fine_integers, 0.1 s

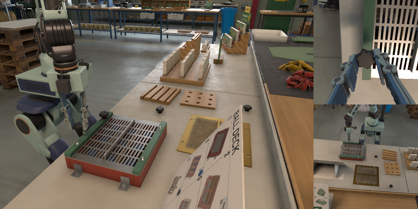R 338 -287 123, 0 1 -100, 95 30 1, 31. Base. Camera 767 -767 500, -28 84 -46, 95 32 0
33800,-28665,12309,-18540,-25349,-127,3091,0,0,0

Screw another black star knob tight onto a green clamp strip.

33666,-29554,11209,-17438,-26165,-5,0,3,2,0
